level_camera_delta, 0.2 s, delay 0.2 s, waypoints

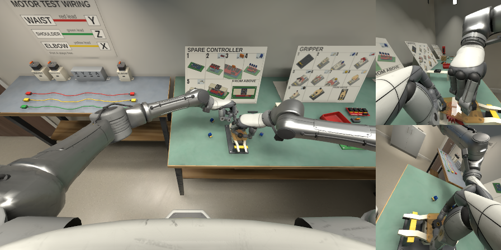R 244 616 372, -2 100 0, -90 -2 43, 8, tips 17 33 122, 18 69 123, 7 47 71, -11 45 63. L 224 600 443, 51 76 -39, -82 31 -48, 0, tips 23 -48 87, 18 -54 135, 7 -47 80, -11 -43 71. Base. Head 0 55. Camera 1531, 0 82 57, 100 0 0

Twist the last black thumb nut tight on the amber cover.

R500500500503579501492t501507498i501492497m500501496r500501498 L500508502500499500500t500501500i498489502m500500500r500500500 B500500500 E501500
